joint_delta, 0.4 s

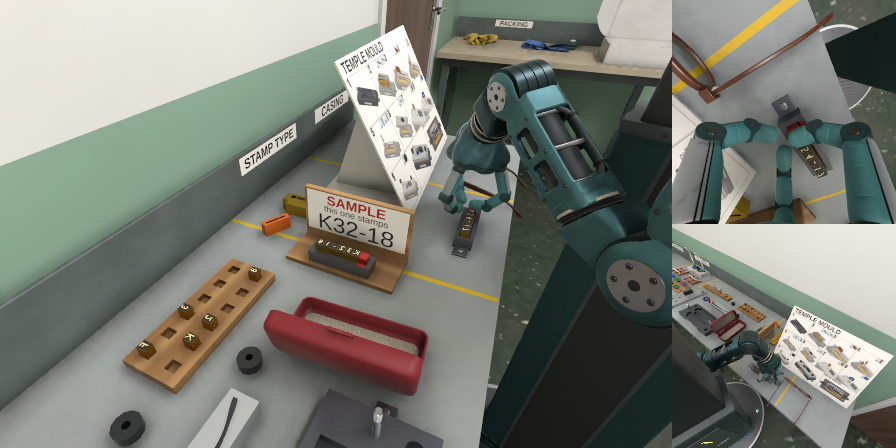R joints 113 -4 127 -11 -85 -165, -63 -284 25, 0 0 -100, 65 76 0, 15, tips 0 -17 137, 12 7 133, -15 8 137. Torso joints 668. Base. Camera 497 -52 395, -57 -57 -59, -71 71 0

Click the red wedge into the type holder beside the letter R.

R497491464498541511503i504502507m500500500 T499 B500500500
